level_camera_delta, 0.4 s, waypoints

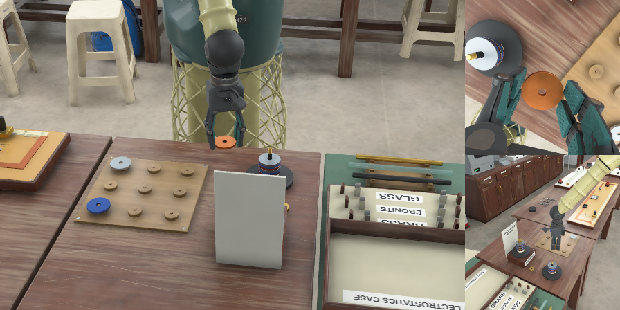R -21 798 1265, -1 100 0, -98 -1 -19, 53. Base. Camera 935, 0 56 83, 100 0 0

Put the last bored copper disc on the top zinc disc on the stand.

R589502509500500499492 B500500500
